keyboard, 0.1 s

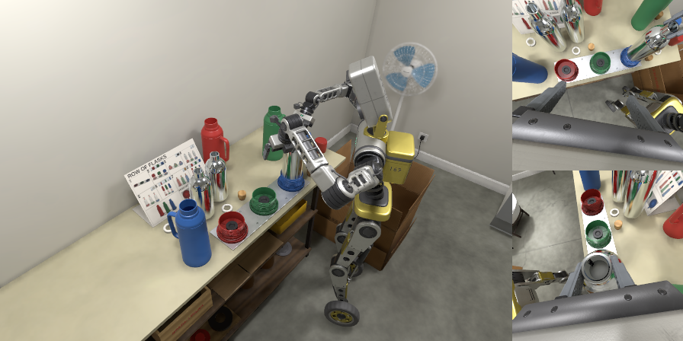R 199 988 1459, -43 76 -49, -75 0 66, 47. L 92 826 1095, -16 91 39, 92 0 39, 110. Base. Camera 2106, 0 64 77, 100 0 0

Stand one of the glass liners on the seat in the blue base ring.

R> f1 x11
